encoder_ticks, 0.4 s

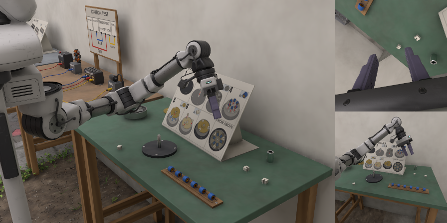R joints -31 80 54 95 -94 -101 -36, 754 -177 214, 3 -46 -89, 47 79 -40, 46. Torso joints 627. Base. Camera 104 -1110 676, 42 83 -37, 89 -46 -4
1701,2955,2663,3129,981,897,1639,46,627,0,0,2048

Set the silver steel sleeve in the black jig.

1730,2981,2693,3081,1041,896,1857,46,627,0,0,2048
